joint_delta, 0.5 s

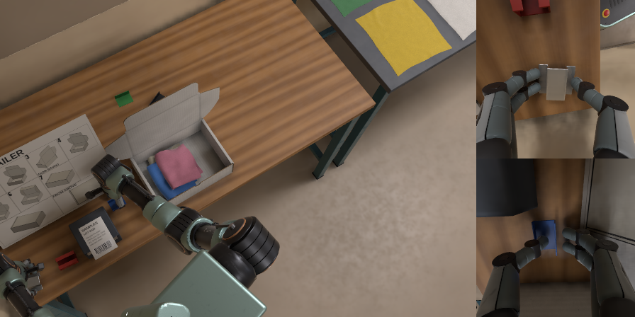R joints 27 -4 55 0 -81 16, 557 -188 821, 2 7 -100, 97 -25 0, 19, tips 0 -19 145, 12 18 147, -12 17 146. L joints 28 -6 53 -2 -83 -27, 547 170 819, -4 -6 -100, -87 50 1, 44, tips 0 31 146, 12 -30 147, -12 -30 146. Torso joints 851. Base. Camera -16 -2 2476, 21 -32 -93, -75 -66 6

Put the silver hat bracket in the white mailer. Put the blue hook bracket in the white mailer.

R500500500500500500490t500506500i500495500m500496500 L499500502500500500490t500495500i500505500m500505500 B500500500
